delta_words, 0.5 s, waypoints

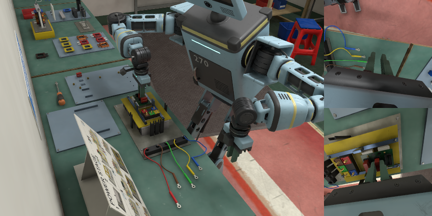R -73 803 1154, 0 100 0, -43 0 90, 12. L 282 768 722, -1 100 -1, 38 0 -93, 17. Base. Camera 911, 2 61 79, 100 -3 0

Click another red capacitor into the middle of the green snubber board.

R down 16 tipaway 1 close 12 L left 1 down 1 tipaway 0 B500500500
